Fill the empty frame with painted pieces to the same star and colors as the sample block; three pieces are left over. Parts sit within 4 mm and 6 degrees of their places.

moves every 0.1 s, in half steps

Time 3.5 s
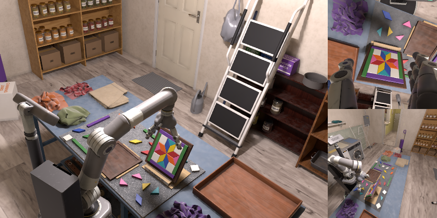C534 R520772577500600500416500553152t500408676i530590678m500590678r470590678e448725513

hold
R500498500
R500494500e500494500
R500486500e500486500
R500480500e500478500
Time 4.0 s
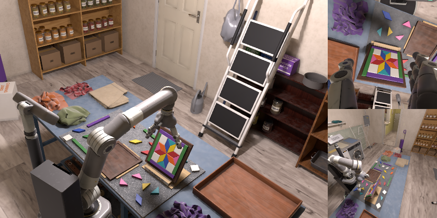C534 R520770577500600500416500554152t500408676i530590678m500590678r470590678e448724514

R500474500e500474500
R500470500e500468500
R500464500e500462500
R500458500e500460500
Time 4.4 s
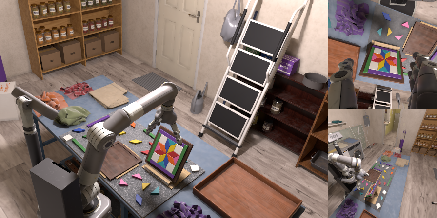C534 R520763577500600500416500554152t500408676i530590678m500590678r470590678e448717514

R500452500e503460500
R500450500e503460500
R500454500e501460502
R500460500e500460500
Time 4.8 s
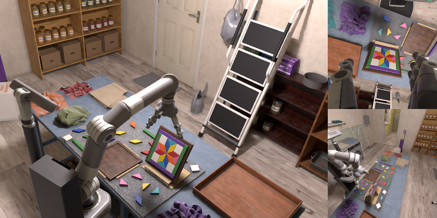C534 R520752577500600500416500554152t500408676i530590678m500590678r470590678e448708514

R500462500e500460500
R500462500e500460500
R500460500e500460500
R500458500e500460500
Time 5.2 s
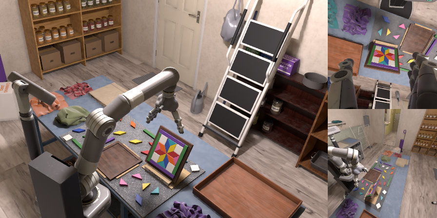C534 R520743577500600500416500554152t500408676i530590678m500590678r470590678e448699514

R500458500e500460500
R500460500e500460500
R500462500e500460500
R500460500e500460500
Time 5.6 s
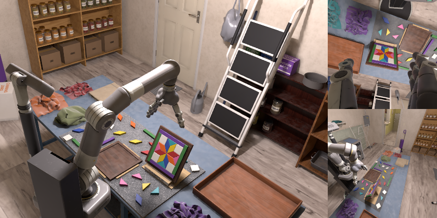C534 R520735577500600500416500553152t500408676i530590678m500590678r470590678e448690514

R500460500e500460500
R500462500e500460500
R500460500e500460500
R500458500e500460500
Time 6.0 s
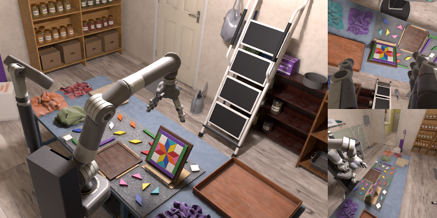C534 R520725577500600500416500554152t500408676i530590678m500590678r470590678e448681514

R500460500e500460500
R500462500e500460500
R500462500e499460498
R500458500e500460500
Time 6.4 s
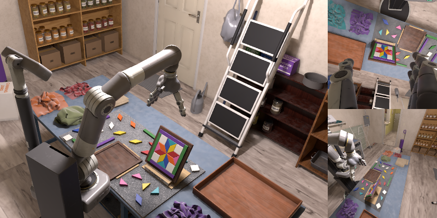C534 R520717577500600500416500554152t500408676i530590678m500590678r470590678e448672514

R500460500e500460500
R500462500e500460500
R500460500e500460500
R500460500e500460500
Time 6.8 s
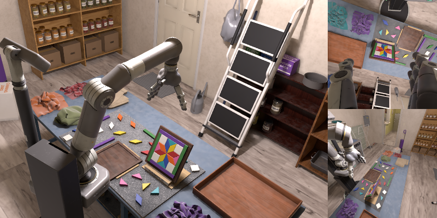C534 R520708577500600500416500554152t500408676i530590678m500590678r470590678e448663514

R500460500e500460500
R500458500e500460500
R500458500e500460500
R500460500e500460500
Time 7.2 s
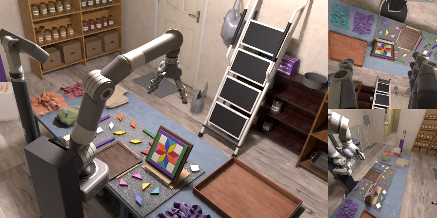C534 R520698577500600500416500553152t500408676i530590678m500590678r470590678e448654514

R500462500e499460498
R500462500e499460498
R500460500e500460500
R500460500e500460500
